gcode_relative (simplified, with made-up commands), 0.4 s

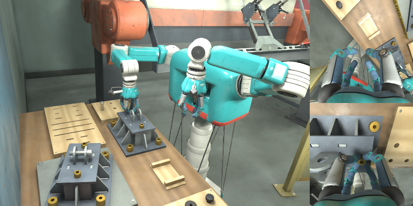R 445 -91 82, -3 0 -100, -81 -58 3, 14, tips 0 -13 122, 14 0 123, 0 14 123, -13 0 123. L 429 277 240, 1 -1 -100, 100 -4 1, 32, tips 0 23 123, 23 0 123, 0 -23 123, -23 0 123. Base. Camera 992 789 616, -56 -71 -43, -80 60 7

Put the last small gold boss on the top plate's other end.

T1 G91 G1 X0.0 Y0.0 Z0.0 A0.0 B0.0 C0.0 S20.7
T1 M100 (thumb) 0.0 -18.1 8.6
T1 M100 (index) 26.5 -1.5 15.4
T1 M100 (middle) -0.5 26.4 15.4
T1 M100 (ring) -26.9 -1.5 15.4
T2 G91 G1 X0.0 Y0.0 Z0.0 A0.0 B0.0 C0.0 S32.3
